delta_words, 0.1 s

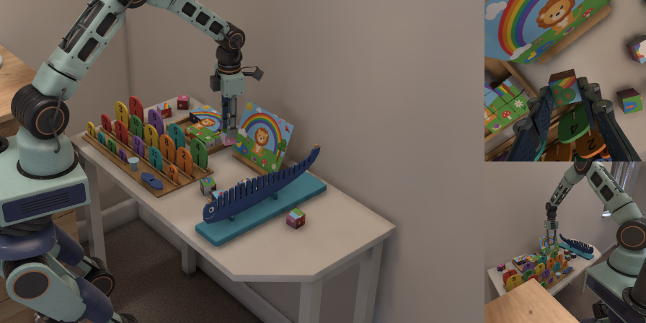R -23 1177 1953, 0 100 1, 32 1 -95, 35. Base. Camera 1312, 1 55 83, 100 -1 0

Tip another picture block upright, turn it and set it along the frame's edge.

R left 8 up 17 away 20 ccw 23 close 10
